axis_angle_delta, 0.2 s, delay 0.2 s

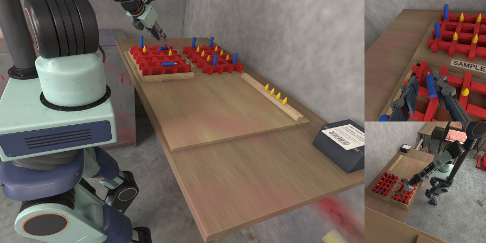R 377 471 969, 62 39 -68, 54 -84 1, 30. Base. Camera 64 -506 1273, 35 73 -59, 93 -36 10

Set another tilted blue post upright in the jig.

position: 0.2 -0.2 -0.8; rotation: 0.32 -0.69 -0.65 1.5
